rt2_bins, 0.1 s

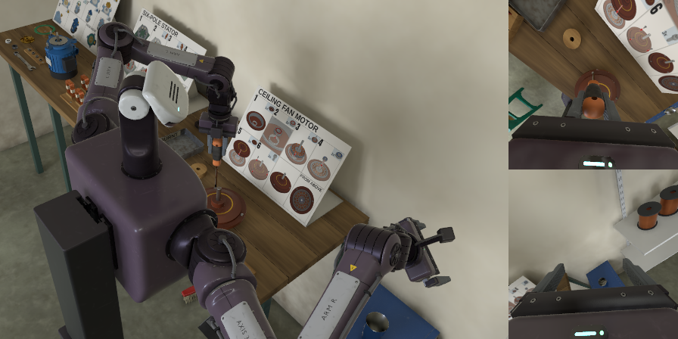R 464 -461 427, 81 -9 -57, -34 -88 -33, 110. L 465 260 210, -3 -3 -100, 66 -75 0, 31. Base. Camera -334 -700 1266, 53 52 -67, 75 -65 9

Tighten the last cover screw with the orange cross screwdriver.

0 128 128 128 128 128 128 0 128 128 127 128 128 169 204 128 128 128
